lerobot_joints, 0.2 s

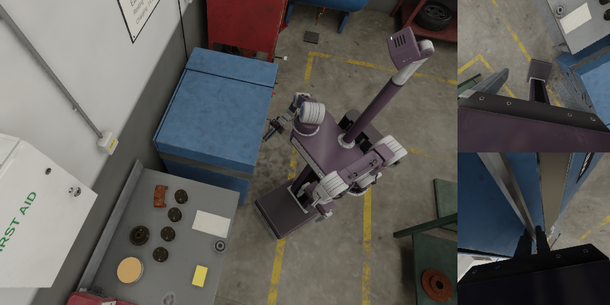R joints 127 122 45 39 72 -47, 98 -397 915, 87 16 -47, -48 48 -73, 12. L joints 0 8 85 0 86 0, 387 186 1488, 0 0 -100, 0 -100 0, 110. Torso joints 988. Camera 843 255 2526, -25 -38 -89, -86 51 3
{"right_j1.pos": 127.0, "right_j2.pos": 121.9, "right_j3.pos": 45.3, "right_j4.pos": 39.1, "right_j5.pos": 71.9, "right_j6.pos": -47.0, "right_grip.pos": 11, "left_j1.pos": 0.0, "left_j2.pos": 8.5, "left_j3.pos": 85.3, "left_j4.pos": 0.0, "left_j5.pos": 86.2, "left_j6.pos": 0.0, "left_grip.pos": 100, "t1.pos": 987.6}

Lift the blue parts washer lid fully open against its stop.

{"right_j1.pos": 127.2, "right_j2.pos": 118.9, "right_j3.pos": 49.8, "right_j4.pos": 38.4, "right_j5.pos": 72.1, "right_j6.pos": -47.9, "right_grip.pos": 0, "left_j1.pos": 0.4, "left_j2.pos": 8.4, "left_j3.pos": 85.5, "left_j4.pos": 0.1, "left_j5.pos": 86.1, "left_j6.pos": -0.4, "left_grip.pos": 100, "t1.pos": 987.8}
